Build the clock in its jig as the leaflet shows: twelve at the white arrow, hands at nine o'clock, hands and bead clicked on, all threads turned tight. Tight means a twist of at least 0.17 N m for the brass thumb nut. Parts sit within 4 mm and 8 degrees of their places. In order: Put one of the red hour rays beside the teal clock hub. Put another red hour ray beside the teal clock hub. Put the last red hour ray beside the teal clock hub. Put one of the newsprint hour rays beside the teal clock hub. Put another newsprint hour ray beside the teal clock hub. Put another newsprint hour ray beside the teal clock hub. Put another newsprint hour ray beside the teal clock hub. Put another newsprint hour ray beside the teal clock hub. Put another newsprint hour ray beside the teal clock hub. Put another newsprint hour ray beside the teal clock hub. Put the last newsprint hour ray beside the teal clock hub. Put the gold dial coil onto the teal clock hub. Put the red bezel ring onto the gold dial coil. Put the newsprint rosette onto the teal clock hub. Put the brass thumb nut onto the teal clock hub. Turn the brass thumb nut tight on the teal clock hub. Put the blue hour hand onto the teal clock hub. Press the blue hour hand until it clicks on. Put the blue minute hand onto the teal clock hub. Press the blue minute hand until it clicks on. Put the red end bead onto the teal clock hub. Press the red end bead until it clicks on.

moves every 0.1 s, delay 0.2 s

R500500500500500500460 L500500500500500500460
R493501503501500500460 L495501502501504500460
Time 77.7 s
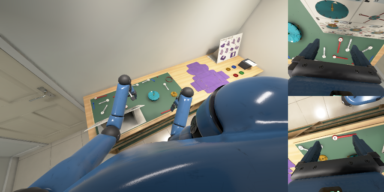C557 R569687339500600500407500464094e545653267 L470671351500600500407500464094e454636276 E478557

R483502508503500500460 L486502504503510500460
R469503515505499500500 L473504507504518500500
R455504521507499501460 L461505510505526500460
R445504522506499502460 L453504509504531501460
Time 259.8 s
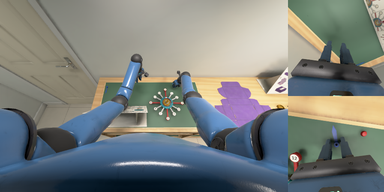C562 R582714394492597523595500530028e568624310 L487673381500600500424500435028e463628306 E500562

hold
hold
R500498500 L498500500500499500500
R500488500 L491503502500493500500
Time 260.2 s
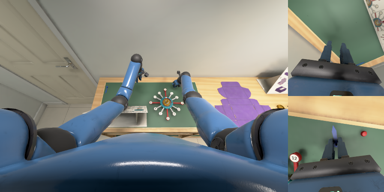C562 R582714394492597523595500530015e568624310 L487673381500600500424500435028e463628306 E500562

R499478498500499500500 L481506503500485500500
R494474489498494499500 L467510505499474499500
R488475479496486497500 L456514507500464499500
R479481465493475496500 L448517508500458499500
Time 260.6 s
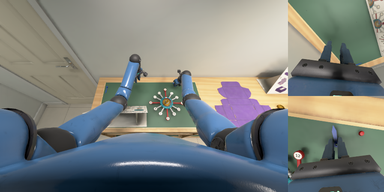C562 R581709393492597523595500531015e567627306 L483675382500600500432500427028e461628306 E500562

R472486454492466496500 L443517508501455498500
R469484450494464498500 L441517509502453497500
R469479449496465500500 L441518509503453497500
R469478448498465502500 L440518508503453498500
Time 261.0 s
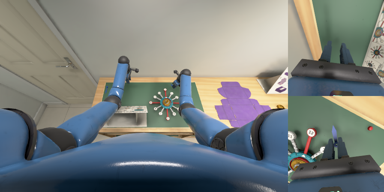C562 R573700380492599513579499561015e562637294 L462682386502600500486500401028e451630306 E500562

R469479449500465504500 L440518507503454498500
R471478454502468506500 L441516508505454496500
R474479460503472507500 L443513508508454495500
R481490468502478506500 L445509508509455495500
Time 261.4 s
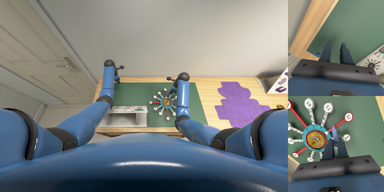C562 R560691358486599505538501592015e557646277 L435690390504600506555503416028e439630307 E500562

R487503475500485504500 L449508508510458494500
R493512485499492503500 L458513507510466495500
R498514495 L470519505507475496500
R501509499 L484520503504487498500
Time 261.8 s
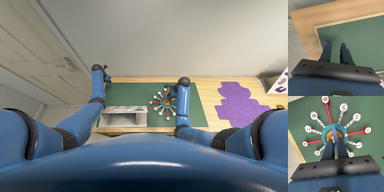C562 R551686344477597502506499600015e555650266 L411695394504598522595503470028e429630304 E500562

L495518501502496500500
R500500500 L500510500
hold
L500499500500500500500
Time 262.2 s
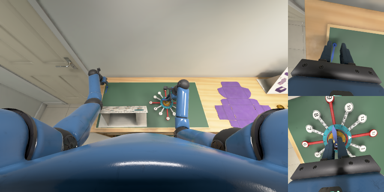C562 R551690342475597501503500600015e555650264 L402703395502596529600500494028e426630304 E500562

L500500499
R500500500 L500502500
R500501500 L500511499
R500503500499499500500 L499520500500501500500
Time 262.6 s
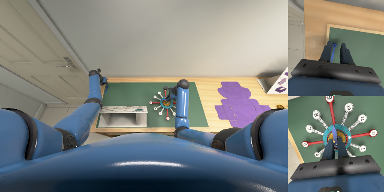C562 R550690342475597501503500600015e554650264 L402704395502596529600500494028e425630304 E500562

R500507500 L499522500
R500511500 L500519500
R500512499 L500511499
R500511500
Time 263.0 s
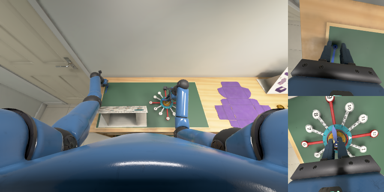C562 R550692342475597500503501600015e554650265 L402711395502596529600500493028e424626307 E500562

R500509500
R500507500
R500506499 L500500500
hold
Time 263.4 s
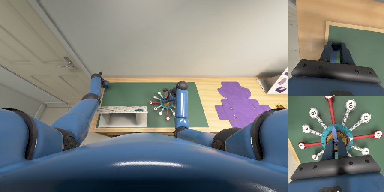C562 R550696343475597500503501600015e554650264 L402714395502596529600500493028e424625309 E500562

hold
hold
R500506499500500500500
hold
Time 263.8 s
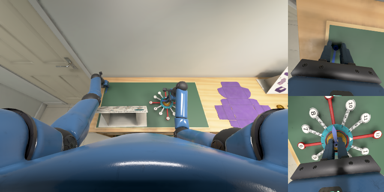C562 R551697343475597500503500600015e555650264 L402714395502596529600500493028e424625309 E500562

R500504499
R501500499
R501498499
hold
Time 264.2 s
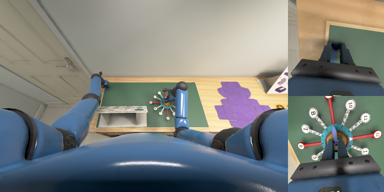C562 R551696343475597501502500600015e555650264 L402714395502596529600500493028e424625309 E500562

R500499500
R499502500
R499504499
R500505499
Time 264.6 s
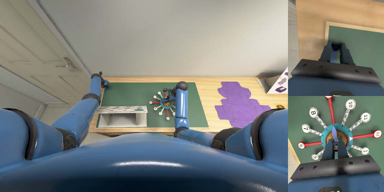C562 R551696342475597500503500600015e554650264 L402714395502596529600500493028e424625309 E500562

R500506499
hold
hold
R500502499
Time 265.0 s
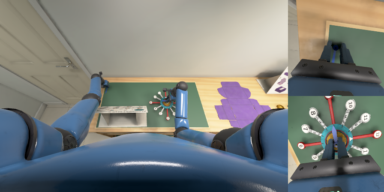C562 R551697343475597501502500600015e555650264 L402714395502596529600500493028e424625309 E500562

R500498499
hold
hold
R499501500
R499503500
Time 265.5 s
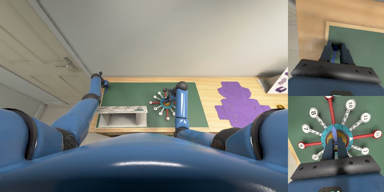C562 R550696342475597500503500600015e554650263 L402714395502596529600500493028e424625308 E500562

R500505500
R500505500
hold
hold
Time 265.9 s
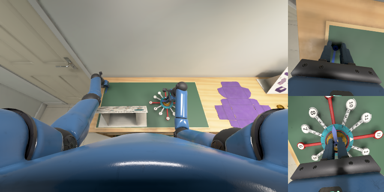C562 R550698342475597500502500600015e554650263 L402714395502596529600500493028e424625309 E500562

hold
R500499500500500500510
R500500500500500500509
R500500500
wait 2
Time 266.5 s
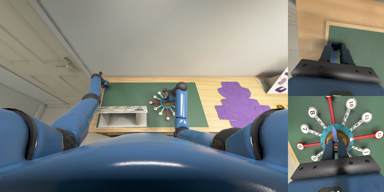C562 R550698342475597500503500600016e554650264 L402714395502596529600500493028e424625309 E500562

hold
R501499499500500496500
R503497499500500488500
R505495500500500483500
R504495500500500484500
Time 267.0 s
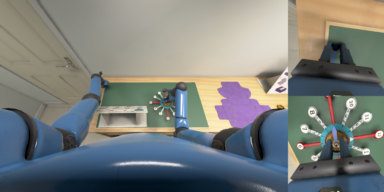C562 R551698342478597500502500600024e554650263 L402714395502596529600500493028e424625309 E500562

R503496500500500489500
hold
hold
hold
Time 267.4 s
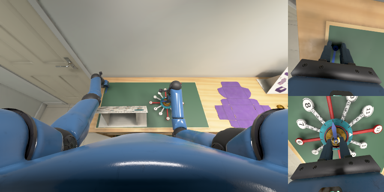C562 R552696342499600500503500600024e552650263 L402714395502596529600500493028e424625309 E500562

hold
R500500500500500500485
hold
hold
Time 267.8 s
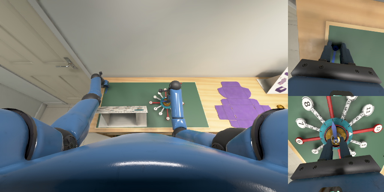C562 R552696342500600500502500600024e552650263 L402714395502596529600500493028e424625309 E500562

hold
hold
hold
hold
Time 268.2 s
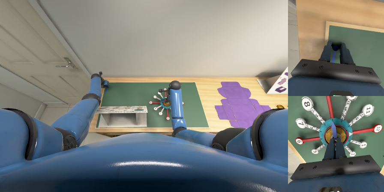C562 R552696342500600500502500600007e552650263 L402714395502596529600500493028e424625309 E500562

R500502499
R500504499
R500504500
R500503500
hold
